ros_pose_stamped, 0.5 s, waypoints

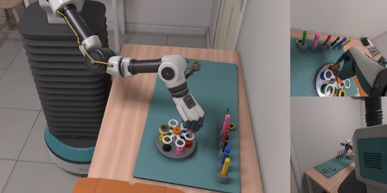R 541 -629 114, 0 0 -100, 64 -76 0, 14, tips 15 25 124, 15 63 126, 7 45 63, -10 43 56, -22 42 51. Base. Camera 395 -1373 970, -2 72 -69, 100 2 0
pose: {position: {x: 0.5411, y: -0.6290, z: 0.1136}, orientation: {x: 0.939, y: 0.343, z: 0.000, w: 0.002}}
gripper: {position: 0.0136}
thumb: {thumb_x: 0.0150, thumb_y: 0.0252, thumb_z: 0.1244}
index: {index_x: 0.0151, index_y: 0.0628, index_z: 0.1256}
middle: {middle_x: 0.0069, middle_y: 0.0448, middle_z: 0.0629}
ring: {ring_x: -0.0102, ring_y: 0.0427, ring_z: 0.0560}
little: {little_x: -0.0219, little_y: 0.0415, little_z: 0.0511}
base: {forward: 0.0000, left: 0.0000, turn_left: 0.000}

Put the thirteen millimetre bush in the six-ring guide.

pose: {position: {x: 0.5363, y: -0.6432, z: 0.1050}, orientation: {x: 0.942, y: 0.336, z: 0.002, w: 0.002}}
gripper: {position: 0.0000}
thumb: {thumb_x: 0.0161, thumb_y: 0.0410, thumb_z: 0.1205}
index: {index_x: 0.0171, index_y: 0.0469, index_z: 0.1206}
middle: {middle_x: 0.0068, middle_y: 0.0448, middle_z: 0.0628}
ring: {ring_x: -0.0107, ring_y: 0.0422, ring_z: 0.0564}
little: {little_x: -0.0212, little_y: 0.0407, little_z: 0.0517}
base: {forward: 0.0000, left: 0.0002, turn_left: 0.000}
